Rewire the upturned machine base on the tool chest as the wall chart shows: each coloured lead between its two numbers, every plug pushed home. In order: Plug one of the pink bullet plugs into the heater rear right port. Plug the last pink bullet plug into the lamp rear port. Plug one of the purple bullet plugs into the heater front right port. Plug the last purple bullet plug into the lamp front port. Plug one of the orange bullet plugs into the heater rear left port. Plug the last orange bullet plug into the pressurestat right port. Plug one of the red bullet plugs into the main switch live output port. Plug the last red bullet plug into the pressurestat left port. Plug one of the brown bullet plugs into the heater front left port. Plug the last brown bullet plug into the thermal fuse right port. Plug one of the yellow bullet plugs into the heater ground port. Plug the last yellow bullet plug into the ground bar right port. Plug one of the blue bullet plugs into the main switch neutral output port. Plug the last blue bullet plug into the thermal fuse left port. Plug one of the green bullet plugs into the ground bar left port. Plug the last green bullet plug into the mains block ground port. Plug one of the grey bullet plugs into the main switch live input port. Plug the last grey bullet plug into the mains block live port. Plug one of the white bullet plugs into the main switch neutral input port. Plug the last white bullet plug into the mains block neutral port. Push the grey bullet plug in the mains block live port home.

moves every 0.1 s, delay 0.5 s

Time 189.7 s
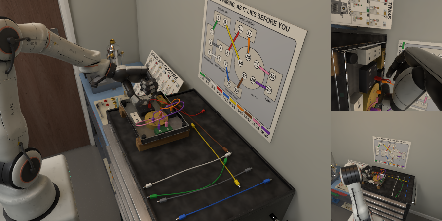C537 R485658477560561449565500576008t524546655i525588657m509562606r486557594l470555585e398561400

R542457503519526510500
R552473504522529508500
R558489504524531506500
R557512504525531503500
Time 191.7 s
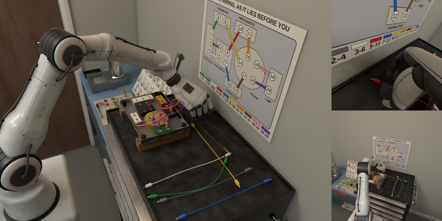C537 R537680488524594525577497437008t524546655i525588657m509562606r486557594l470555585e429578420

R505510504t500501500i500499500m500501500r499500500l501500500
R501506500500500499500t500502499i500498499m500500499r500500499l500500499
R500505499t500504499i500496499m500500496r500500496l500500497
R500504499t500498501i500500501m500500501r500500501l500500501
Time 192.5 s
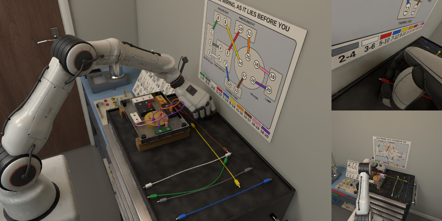C537 R542686492525594523576496435003t525549653i525585656m509562604r486557592l470555583e434584426

Ri500495500
Rt500503501i501495500
Rt499499500i500498499
R499503498t500501499i501497498m500500497r500501498l500500498
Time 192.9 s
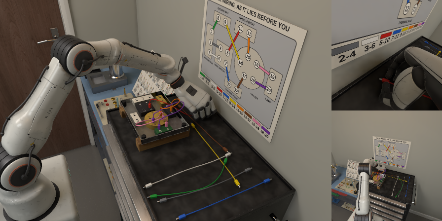C537 R542686492525594524576496435002t525550653i526585656m509562605r486557593l470555585e434584426

Rt500504498i501495497m500499495r500500496l501501496
Rr500500496
R499500498m500500495r500500496l501501496
R499496498m500500495r500500496l501501496
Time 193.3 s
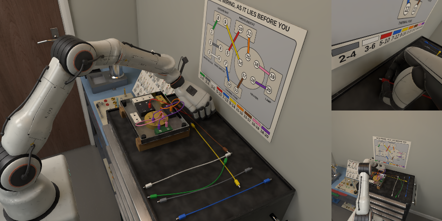C537 R542686492525594524576496435000t525552654i526580657m509561606r486557594l470555585e434584426

R499492498t500505499i500495498r500501496
R499488498t500504499i500496498m500500496r500501496l500501497
R500486498t500502500i500498499m500500496r500501496l500501497
R500483499t500501500m500501497
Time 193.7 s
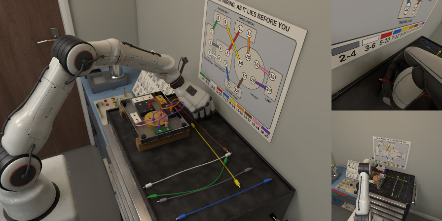C537 R542686492525594524576496435000t525552653i527579656m509561601r486557590l470556581e434584426

R500485499m500502499r499502499
Rl500500501
Rt501502499m500501501r499501501
hold
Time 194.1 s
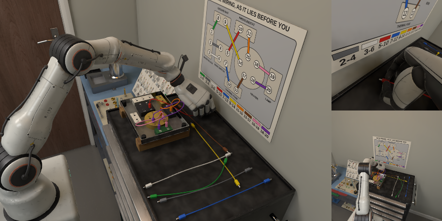C537 R542683492525594524576496435000t524553654i526579656m509561595r486558585l470558577e433583425

hold
R497482497499498501500
R494464497496496503500i500498499m500500502r500500501l501499501
R492450496492492507500
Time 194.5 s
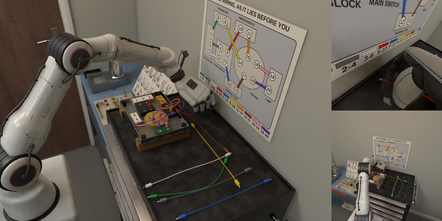C537 R542678492525594523576496435000t524552654i526580657m509563593r486559583l469558575e432582424

R492447497487488510500t500503499i500497499m500500501l501500500
R494445497484485511500m500500499r500501499
R493449498482483512500t501504499i501496499m500500497r500501497l500501498
R492451498481482511500i501495498m500501496l500501497
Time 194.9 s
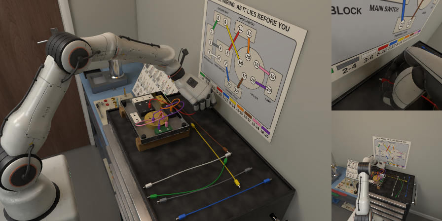C537 R541673492523595522577496436000t525552654i526580657m509563594r485559584l469558576e432581423

R490453497480482509500r500501497l500501497
R484455495477481508500m500501497r500501497
R474459493475480507500t501505498
R465468491474479506500
